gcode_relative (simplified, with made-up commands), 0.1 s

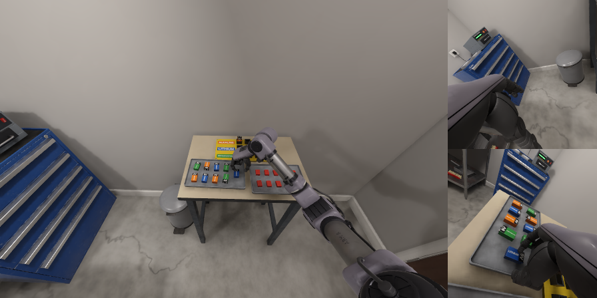R 526 -431 42, -11 -2 -99, 84 53 -10, 20, tips 15 22 124, 23 72 126, 5 43 74, -11 40 66, -27 38 59. L 414 302 -9, 0 0 -100, -100 0 0, 96, tips 15 12 123, 26 -105 124, 5 -106 125, -16 -106 122, -40 -102 103. Base. Head -41 45. Camera 221 -54 655, 53 -47 -70, -66 -75 0

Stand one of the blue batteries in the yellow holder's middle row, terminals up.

T1 G91 G1 X6.5 Y0.6 Z0.9 A1.0 B-1.8 C0.1 S19.8
T1 M100 (index) -0.5 -2.0 -0.1
